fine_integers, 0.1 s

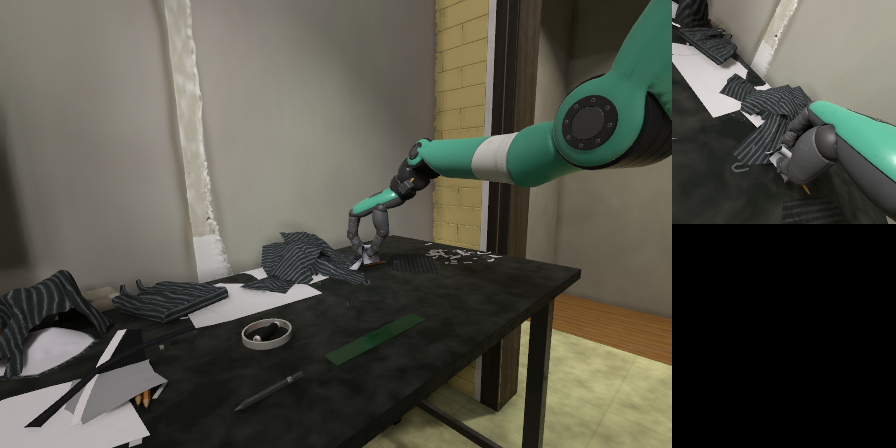R 782 -147 814, 12 -2 -99, 94 32 11, 4, tips 22 48 151, 30 72 153, 6 75 153. Camera 194 430 1036, 76 -62 -18, -64 -77 -4
78168,-14718,81397,17683,24629,858,435,2215,4842,15075,2962,7167,15285,607,7467,15298

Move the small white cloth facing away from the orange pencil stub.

78038,-14801,82584,17508,24389,1027,122,2263,4992,15075,2962,6967,15285,605,7349,15295
